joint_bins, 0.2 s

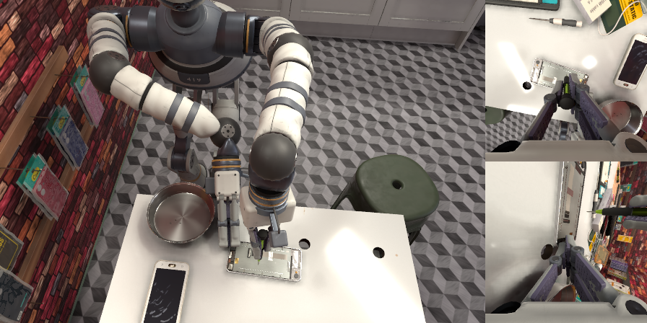R joints 138 -16 65 74 54 64 10, 579 156 23, 82 11 -56, 55 8 83, 0. L joints 153 9 28 37 -29 -82 -156, 620 223 108, 16 0 -99, 26 -96 4, 10. Torso joints 308. Camera 891 196 745, -59 -3 -81, -8 100 2

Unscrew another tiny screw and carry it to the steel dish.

128 128 128 128 128 128 128 0 120 128 128 119 128 128 124 1 128
